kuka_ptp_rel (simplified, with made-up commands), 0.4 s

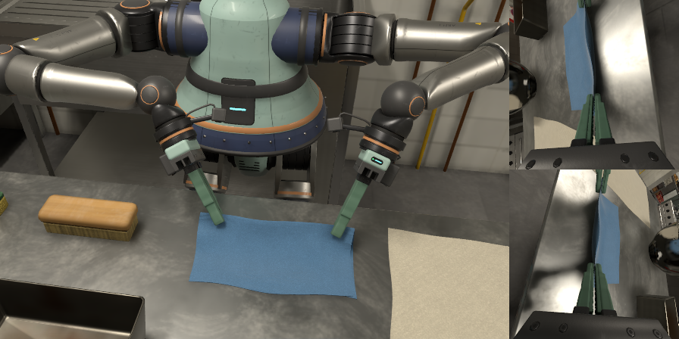R joints 93 36 -92 123 -123 55 -1, 443 17 32, 49 53 -69, 82 1 58, 2. L joints 126 75 -124 130 -99 48 -38, 443 219 33, 54 -35 -77, -82 1 -58, 2. Torso joints 238. Camera 986 155 608, -76 -11 -65, -14 99 0

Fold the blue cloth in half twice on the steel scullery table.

R: PTP_REL {A1 0.03, A2 0.13, A3 0.06, A4 0.08, A5 0.09, A6 -0.02, A7 -0.06}
R: GRIP(0.0)
L: PTP_REL {A1 1.04, A2 -2.04, A3 0.79, A4 2.62, A5 -5.78, A6 3.05, A7 2.39}
L: GRIP(0.0)
